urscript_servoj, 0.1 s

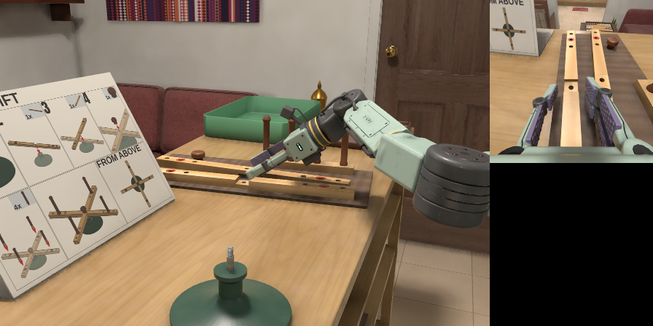R joints -72 95 83 118 135 75 -75, 829 163 55, 77 30 -57, 37 -93 0, 48. Torso joints 555. Base. Camera 203 993 400, 60 -74 -31, -78 -62 0
servoj([-1.2524, 1.6601, 1.4549, 2.0675, 2.3557, 1.3026, -1.3080])
rq_move(154)
set_torso([0.555])
set_base([0.000, 0.000, 0.0000])

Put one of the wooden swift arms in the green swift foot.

servoj([-1.2526, 1.6519, 1.4649, 2.0698, 2.3686, 1.3000, -1.3127])
set_base([0.000, 0.000, -0.0001])
